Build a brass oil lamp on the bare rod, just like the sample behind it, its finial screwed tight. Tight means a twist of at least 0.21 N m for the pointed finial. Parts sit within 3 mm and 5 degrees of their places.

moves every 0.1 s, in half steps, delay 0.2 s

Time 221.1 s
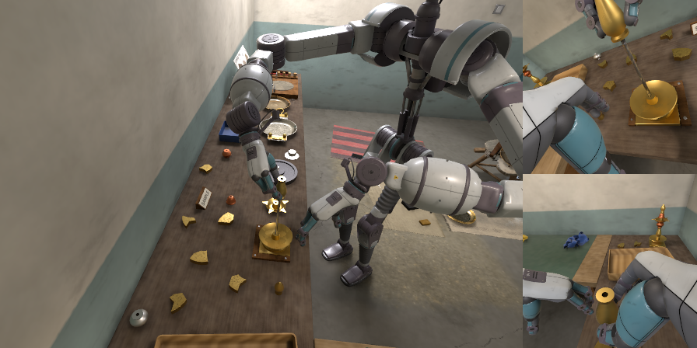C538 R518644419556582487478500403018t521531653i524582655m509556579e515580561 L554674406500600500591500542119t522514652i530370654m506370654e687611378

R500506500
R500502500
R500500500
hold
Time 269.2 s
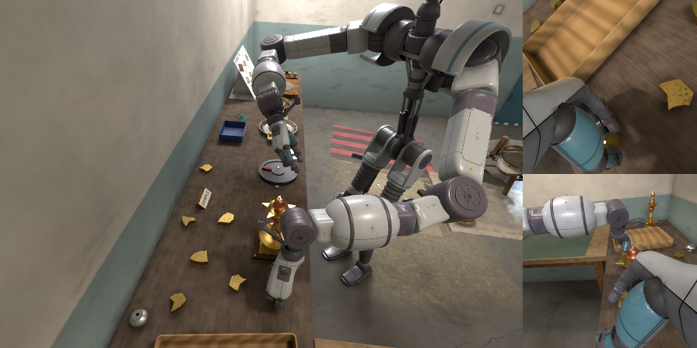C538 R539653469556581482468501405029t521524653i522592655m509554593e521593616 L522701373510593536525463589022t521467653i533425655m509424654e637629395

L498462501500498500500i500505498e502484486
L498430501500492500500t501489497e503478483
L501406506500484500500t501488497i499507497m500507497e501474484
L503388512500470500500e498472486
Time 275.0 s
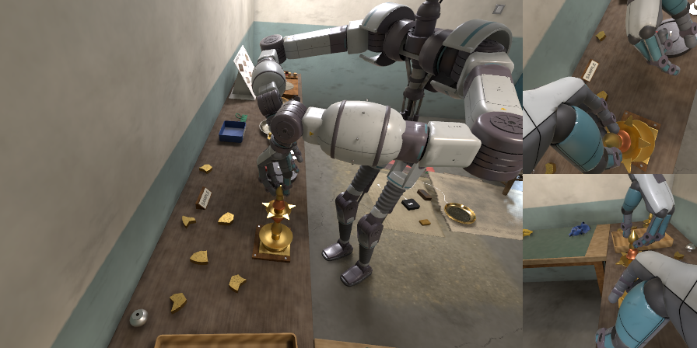C538 R539653469556581482468501405029t521524653i522592655m509554593e521593616 L521645421521593469554463424021t521467653i533426654m509425654e625576380

L511498499499608498500e475500514
L512500497499610498500e475496512
L511500495499612498500e478494510
L507498492497612499500e480480509
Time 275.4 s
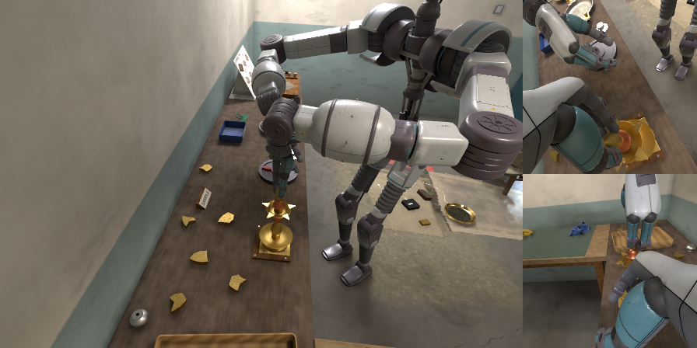C538 R539653469556581482468501405029t521524653i522592655m509554593e521593616 L522645421492593464483463409021t522467653i533426654m509425654e621576382

L507498490497614499500e485474507
L506496489497616499500e491478504
L503496488498616501500e496482500
L499496487496616502500e501482497
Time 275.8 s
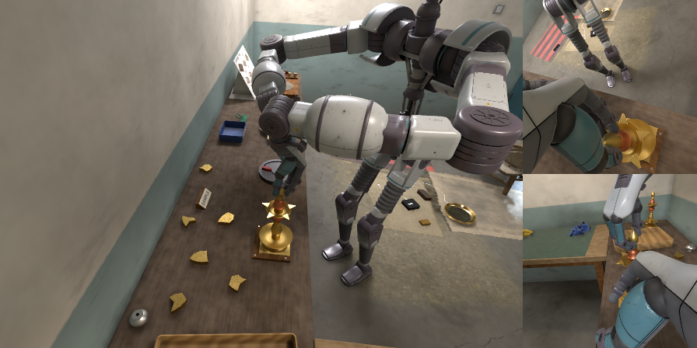C538 R539653469556581482468501405029t521524653i522592655m509554593e521593616 L523645420467593483420463453021t522466653i533425654m509425654e619572383

L498494492496586502500e501484497
L498494496496540502500
L499496498
L500496500498500501500
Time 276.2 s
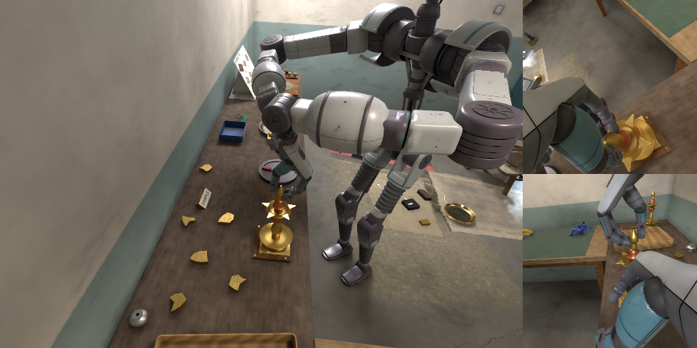C538 R539653469556581482468501405029t521524653i522592655m509554593e521593616 L523645419464593508409463517021t522466653i533425655m509425655e619570382

Lt499487497i499506498
L500498500t499494498i500503499m500504498
L500500500t500501500i499500500m500501500
L500502500500498500500i500499500m500499500
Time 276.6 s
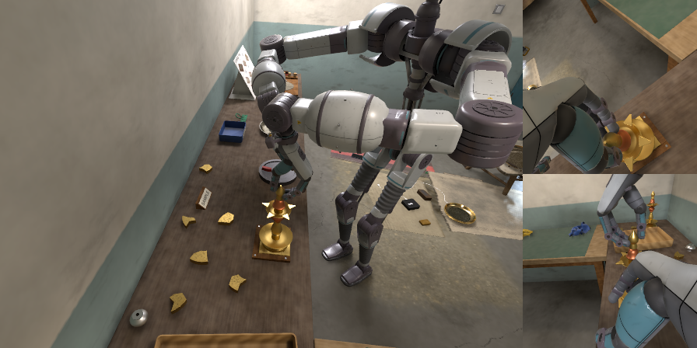C538 R539653469556581482467501405029t521524653i522592655m509554593e521593616 L523645419464593508409463518022t522466653i534424655m509424655e619570382

L500502500500496500500
Lt500501500i500499500m500499500
L500502500500496500500i500498500m500498500
L499502503500466500500t500505500i500494500m500494500
L499500507500420500500t500505500i500491500m500490500
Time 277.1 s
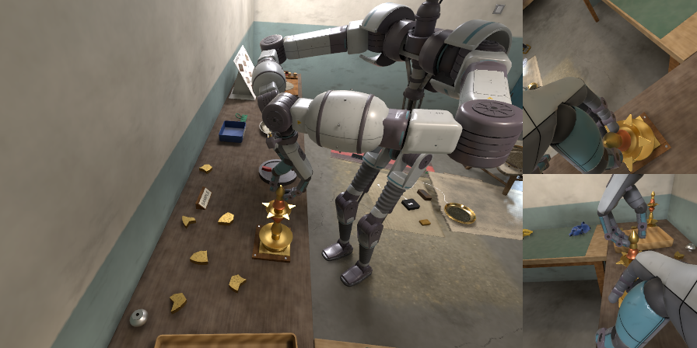C538 R539653469556581482467501405029t521524653i522592655m509554593e521593616 L523645419464593507409463517025t522468653i534423655m509423655e619570382

L498500510500392500500t500503500i500494500m500493500e497512503
L496498511500384500500t500499500e501508502
L496498511500382500500t500498500m500500499e505508497
L493502510502382499500t500498500e511510495
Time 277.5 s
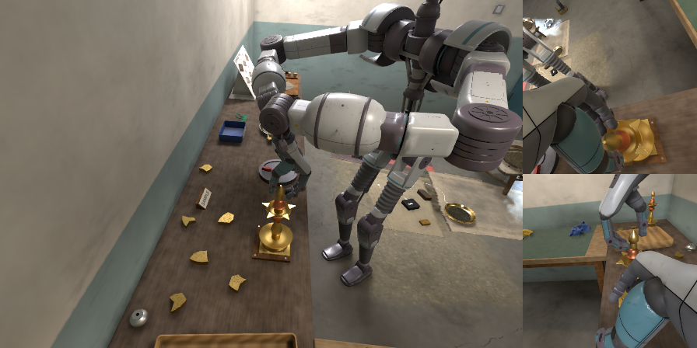C538 R539653469556581482468501405029t521524653i522592655m509554593e521592616 L522645420466593484416462461038t522472653i534415655m509414655e618573383

L492500506503384501500e516508491
L488496503501386502500e521502488
L489500501501390502500e523502487
L490500498501392502500e527498487
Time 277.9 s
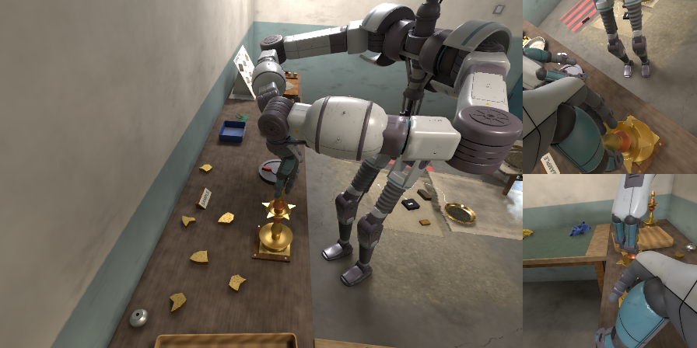C538 R539653469556581481467501405029t521524653i522592655m509554593e521593616 L522645421491593463476462411036t522470653i534415655m509414654e620574382

L489498496501394502500e529494487
L491498495501396502500e526492486
L492502493501398502500e526494486
L491498491501400502500e525492486
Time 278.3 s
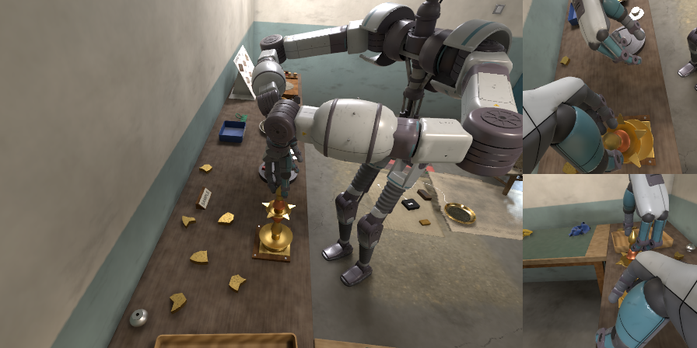C538 R539653469556581481468501405029t521524653i522592655m509554593e521593616 L521645421521592468548462421036t522470653i534415655m509414654e625573380

L494496492499402503500e524488489
L498500490499402503500e520492491
L498500490499404503500e517504494
L499500489498402501500
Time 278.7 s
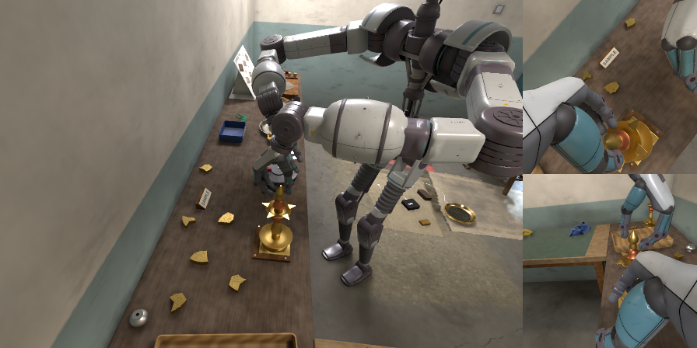C538 R539653469556581482468501405029t521524653i522592655m509554593e521593616 L520645420537592490589461476036t522470653i534415655m509414654e629571377

L501502488498400501500
L502500490498400501500
L505500491500398500500e496500500
L507498492500394500500e490498502
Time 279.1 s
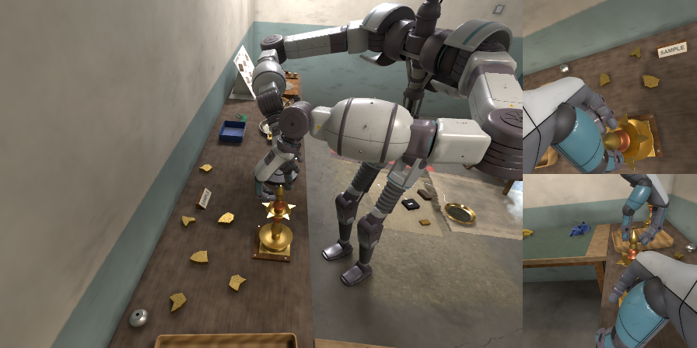C538 R539653469556581482468501405029t521524653i522592655m509554593e521593616 L520645420533593518582462543036t522470653i534415655m509414654e631573377

L510500493499394498500e485502507
L508498494497394499500e480504509
L509500496498392496500e476508511
L511504499498390496500e474514514
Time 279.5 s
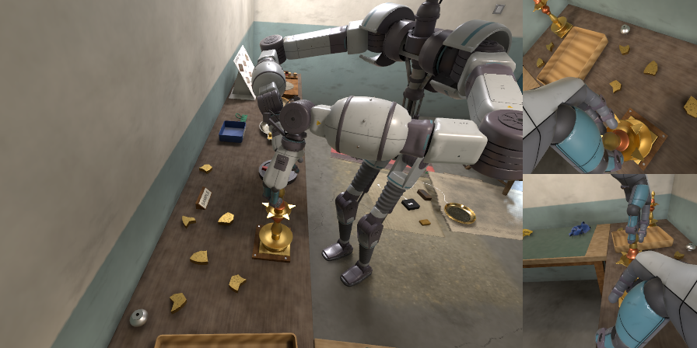C538 R539653469556581481467501405029t521524653i522592655m509554593e521592616 L521645419510592537527462588036t522470653i534415655m509414654e629573378

L510500502499390498500t500497500i500504500m500502501e474516514
L511498504499390498500t500495500i500505500m500504501e474518516
L511504506500406496500t499495500i500506500m500505500e475520514
L503498503501450497500t499499500i500506500m500506500
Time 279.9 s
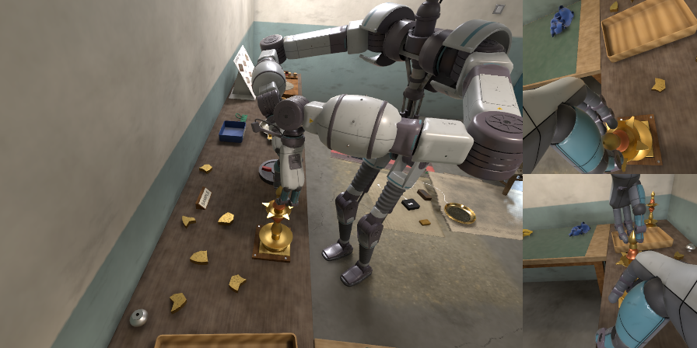C538 R539653469556581482468501405029t521524653i522592655m509554593e521593616 L521645418480592533454462580032t522469653i534417655m509415655e624577380

Lt500501500i500506500m500506500
L500500500499502498500i500506500m500505500
Lt500499500i500501500m500501500
L500500500500504500500t501493499i499502499m500502499
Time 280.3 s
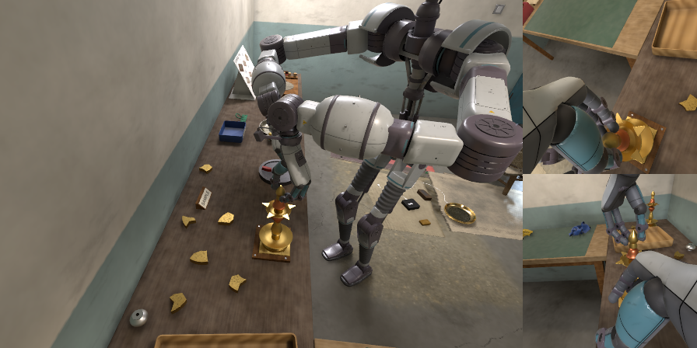C538 R539653469556581482467501405029t521524653i522592655m509554593e521593616 L522645419471593525430462560025t521468654i534424655m509422655e622578381

L497500499500522500500t501487497i499504498m500504498
L494500496500564500500t501484496i499507498m500506497
L491500495500598500500i499507498m500506497e519480489
L489498496500610500500i499508498m500508497e523476487
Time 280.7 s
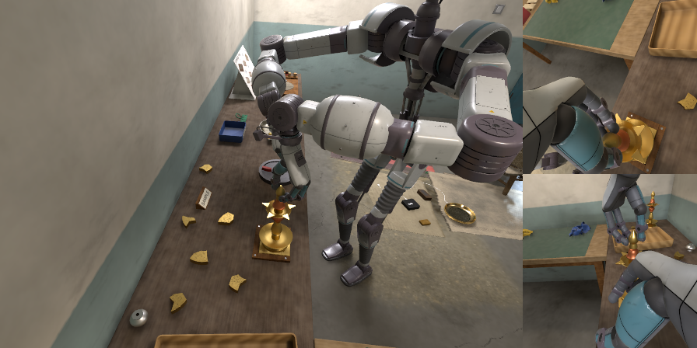C538 R539653469556581482468501405029t521524653i522592655m509554593e521593616 L522645419476593528439463570022t522466653i534424655m509422655e623577381

L490498498501610502500e525482486
L489500501501608502500e525488486
L490498502499608503500e524490489
L491498504499606503500e520492491
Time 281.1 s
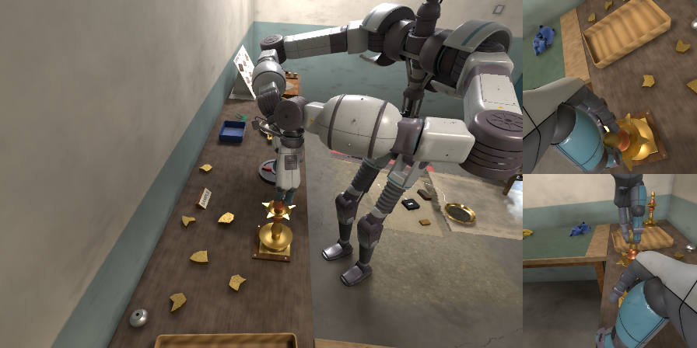C538 R539653469556581482468501405029t521524653i522592655m509554593e521593616 L521645419505593538508462592021t521466653i534425655m509423654e627573378

L492498506502602504500e516496492
L493498508503600501500e511490495
L495498509503598501500e505486497
L496498511501598502500e504492498
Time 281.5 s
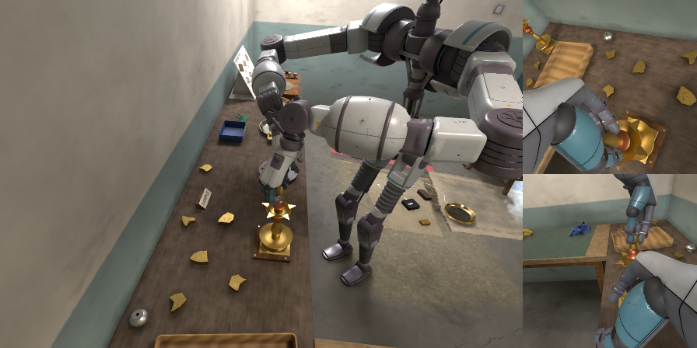C538 R539653469556581482468501405029t521524653i522592655m509554593e521593616 L520645419530593523571462559021t522466653i534425655m509423655e630572377

L498498510501598502500e500502500
L500498509503598501500e495506503
L502498510503596501500e491506504
L504498509503596501500e485508507
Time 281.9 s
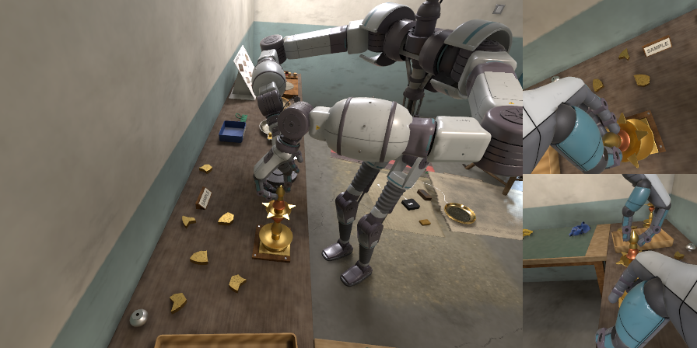C538 R539653469556581482468501405029t521524653i522592655m509554593e521593616 L520645420538593497592462495021t522466653i534426655m509423655e629571377

L504498509502598499500e480510509
L506498508500600500500e476510511
L508498507500602500500e476508511
L509498505501604497500e474506514
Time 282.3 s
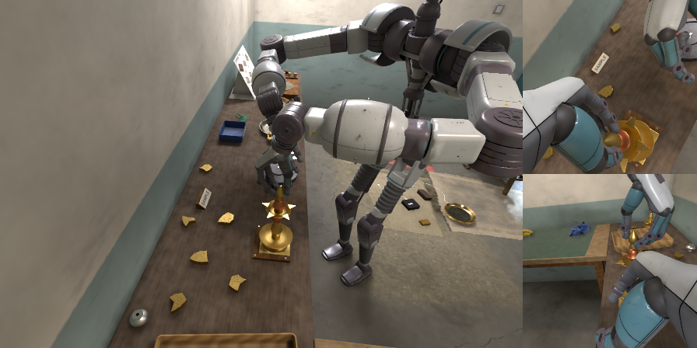C538 R539653469556581482468501405029t521524653i522592655m509554593e521593616 L521645421526593473565463434021t522466653i534426655m509423655e626573379

L510500502499606498500e472504515
L509500500499610498500e475502514
L511500499499612498500e475500512
L509498496499612498500e478496510
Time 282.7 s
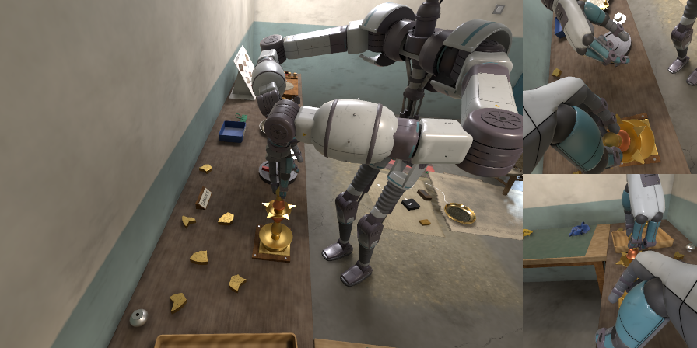C538 R539653469556581482468501405029t521524653i522592655m509554593e521593616 L522645421499593462500462407021t522466653i534425655m509423655e622574381

L508498494499612498500e482486508
L507500492497612499500e484476508
L505500491497616499500e489476505
L502498490497618499500e495482503
